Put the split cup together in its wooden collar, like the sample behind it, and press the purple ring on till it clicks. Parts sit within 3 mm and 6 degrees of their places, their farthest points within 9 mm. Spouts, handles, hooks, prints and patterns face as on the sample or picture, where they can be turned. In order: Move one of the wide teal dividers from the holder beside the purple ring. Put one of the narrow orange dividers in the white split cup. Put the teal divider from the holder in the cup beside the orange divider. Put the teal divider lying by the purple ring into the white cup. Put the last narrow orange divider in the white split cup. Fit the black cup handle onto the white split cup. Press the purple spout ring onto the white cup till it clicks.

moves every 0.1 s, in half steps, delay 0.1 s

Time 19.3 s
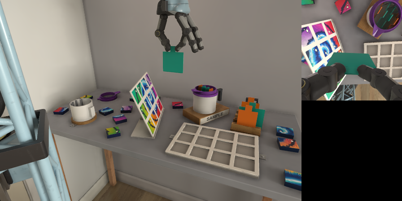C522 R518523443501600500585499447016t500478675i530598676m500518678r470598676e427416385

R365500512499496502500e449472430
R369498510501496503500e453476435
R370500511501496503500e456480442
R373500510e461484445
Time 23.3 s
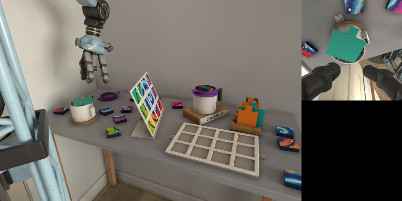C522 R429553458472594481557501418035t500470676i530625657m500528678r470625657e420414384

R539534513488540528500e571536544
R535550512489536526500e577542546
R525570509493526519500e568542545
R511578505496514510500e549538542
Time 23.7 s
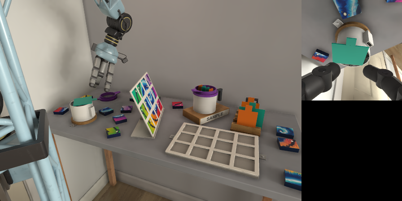C522 R436561461450585484533501406035t500470676i530625657m500528678r470625657e434421393

R502566501e532528532
R500546500
R500526500
R498516499
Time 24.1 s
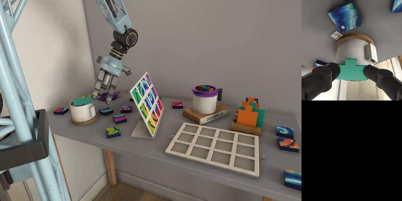C522 R437573461448584485529501404035t500470676i530625657m500528678r470625657e442428400

R500508500
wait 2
R500498500
R500498500500502500500
hold
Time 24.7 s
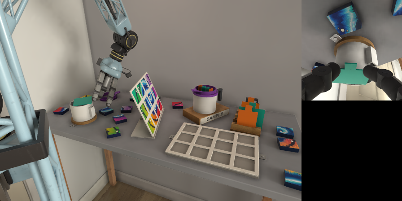C522 R437574461448584485529501404035t500470676i530625657m500528678r470625657e443429401

hold
R494506499501500498500t500504500m500496500
R489514498499500497500t500505500m500495500
R487518499499500497500t500505500m500495500
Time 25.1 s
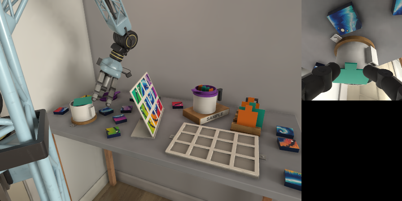C522 R437574461448584486529501404034t500470676i530625657m500528678r470625657e442429401

R488518500t500505500m500494500
R490514496t500505500m500495500
R492510497t500505500m500494500
R496506500t500505500m500494500
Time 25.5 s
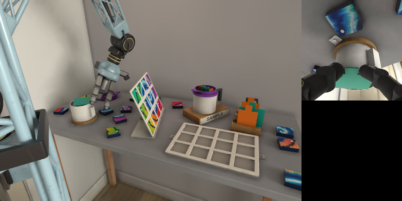C522 R434578461449585485529501404022t500476676i530625657m500521678r470625657e442429403

R497504501t500502499m500496498
Rt500506497i500495504m500489495r500495504
Rt500511495i500493506m500483492r500493506
Rt500512495i500493506m500482492r500493506
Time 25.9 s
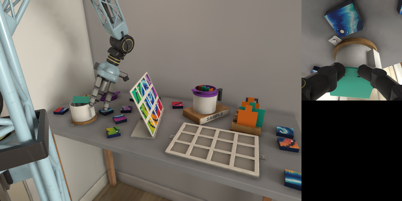C522 R434579461449585485529501404018t500478676i530624658m500519678r470624658e442430403

Ri500492506m500482493r500492506
Rt500512496i500492506r500492506
Ri500492506r500492506
R501496498i500492505r500492505
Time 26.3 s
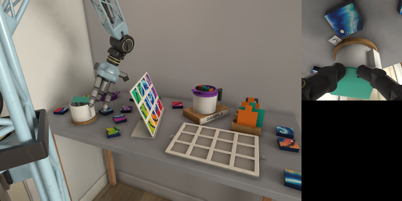C522 R434579461449585485529501404016t500479675i530614665m500518677r470614665e442430403

R501490498i500492505r500492505
R500482500i500492505r500492505
R500476500i500492505r500492505
R500474500t500506498i500493504m500494498r500493504
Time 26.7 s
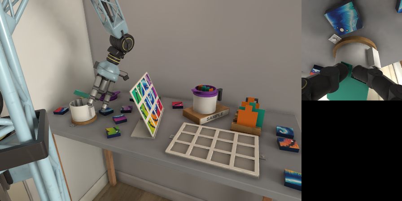C522 R434577460449585485529501404000t500485673i530605671m500506673r470605671e441429402

R500476500t500506498i500496502m500493498r500496502
R500482500t500497503i500524482m500507505r500524482
Rt500499503i500526482m500505505r500526482
Rt500500502m500503504
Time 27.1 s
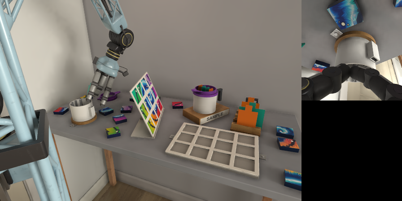C522 R434572460449585486529501404000t500486674i530603672m500506674r470603672e439427400

Rt500503501m500498501
Rt500504500m500496500
Rt500505500
Rt500502499m500497499
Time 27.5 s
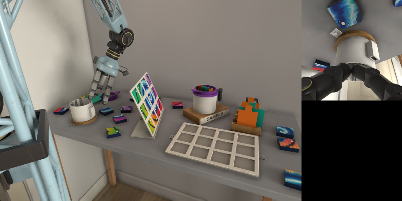C522 R434572460449585485529501404000t500487676i530625657m500509678r470625657e439427400

Rt500506497i500497502m500489495r500497502
Rt500503499i500492507m500494498r500492507
Rt500503499
Ri500492506r500492506
Ri500497502r500497502
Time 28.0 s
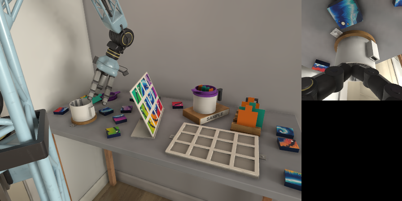C522 R434572460449585485529501404000t500488676i530619662m500508678r470619662e439427400

Rt500502499m500496498
R500498500i500497502r500497502
R500484500t500499499i500498501m500500498r500498501
R500464500t500490500i500504497m500510500r500504497
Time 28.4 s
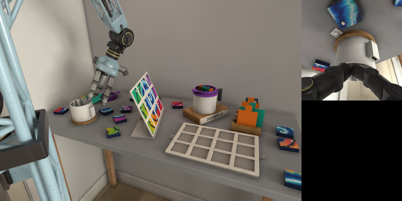C522 R434572460449585485529501404000t500488676i530615664m500508678r470615664e439427400

R500434500t500483500i500510492m500519500r500510492
R501408498t500483500i500510492m500520501r500510492
R528404494501496498500t500488500
R561422489501490494500t500494500m500506500
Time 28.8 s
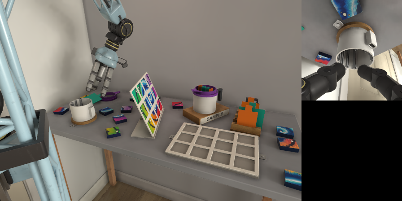C522 R434560460449585486528501404024t500475676i530622660m500523678r470622660e434422394

R597448485503486492500
R618462482504484490500i500501499r500501499e524500484
R625468477505484489500e529504487
R627470478503484488500e527506491
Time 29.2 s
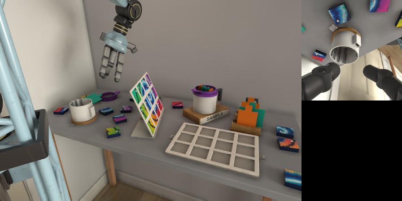C522 R451548457455588484536501407036t500469676i530624657m500529678r470624657e433419388

R625474477503484488500e528510496
R627480478505482489500
R628490476505482489500
R630496477506482487500
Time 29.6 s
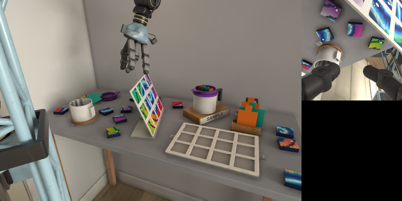C522 R477542453464592482547501412036t500469676i530625657m500529678r470625657e439421386

R627500478506484487500
R629502475507484488500
R630502477507482488500e550522498
R630502477507482488500e552524497
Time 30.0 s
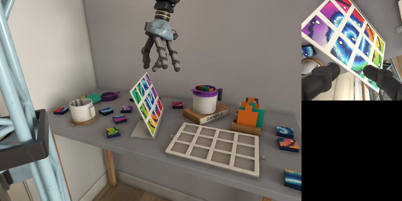C522 R503542448473595483557501418036t500469676i530625657m500529678r470625657e447424387

R630500477507482488500e552526497
R628500476507484488500e550528498
R630500477509484489500e554530496
R631502476509482489500e555534494
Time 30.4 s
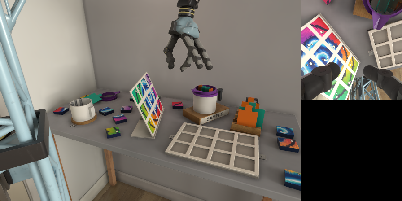C522 R529542443481597485566501425036t500469676i530625657m500529678r470625657e458430387

R630504477509482489500e558538494
R629508479509482489500
R630512477509484489500
R628520476511484490500
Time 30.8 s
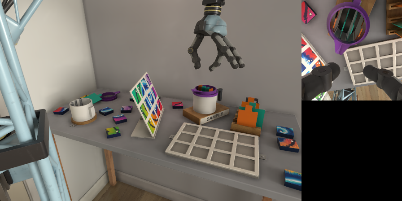C522 R555542438489599489575501434036t500469676i530625657m500529678r470625657e470438386

R628524476511484490500
R627526478511482490500
R621532479511484490500e572570483
R612540480510486492500e570574482
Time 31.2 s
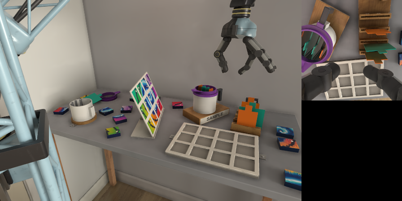C522 R581546434495600495582501443036t500469676i530625657m500529678r470625657e484450384

R579562486507490493500e554562489
R538588496
R508586503502498497500
R501562503
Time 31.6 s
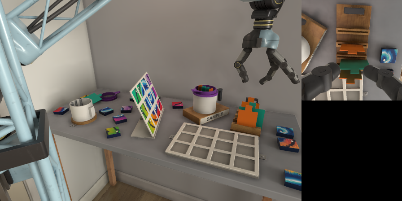C522 R598558430499600499586500449036t500469676i530625657m500529678r470625657e496463382

R499536502
R497522501
hold
R500502500
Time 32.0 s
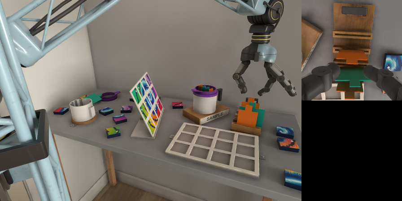C522 R598567431500600500586500450036t500469676i530625657m500529678r470625657e497465383

hold
hold
R500512500t500501500
R500524500t500504500m500496500
R500534500t500505500m500495500
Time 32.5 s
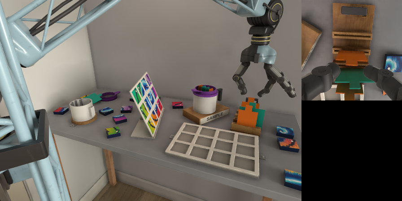C522 R598569431500600500586500449036t500469676i530625657m500529678r470625657e497465383

R500530500t500505500
R500522500t500505500m500495500
R500514500t500505500m500495500
Rt500505500m500495500
